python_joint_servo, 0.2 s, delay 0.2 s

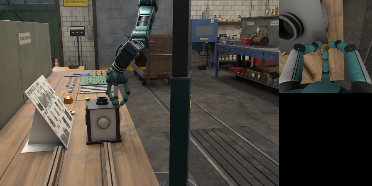R joints -93 51 39 -37 -104 -72, 118 523 184, 0 0 -100, -94 34 0, 19, tips 0 -18 151, 15 9 151, -15 9 152. Torso joints 827. Base. Camera -254 1669 517, 22 -95 -23, -97 -23 -1
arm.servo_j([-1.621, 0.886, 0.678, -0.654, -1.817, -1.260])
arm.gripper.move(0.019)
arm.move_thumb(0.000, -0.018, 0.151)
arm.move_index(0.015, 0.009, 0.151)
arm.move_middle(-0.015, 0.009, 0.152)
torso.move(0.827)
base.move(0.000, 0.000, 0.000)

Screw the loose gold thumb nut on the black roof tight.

arm.servo_j([-1.624, 0.850, 0.754, -0.676, -1.795, -1.359])
arm.gripper.move(0.021)
arm.move_thumb(0.000, -0.019, 0.152)
arm.move_index(0.017, 0.010, 0.152)
arm.move_middle(-0.016, 0.009, 0.152)
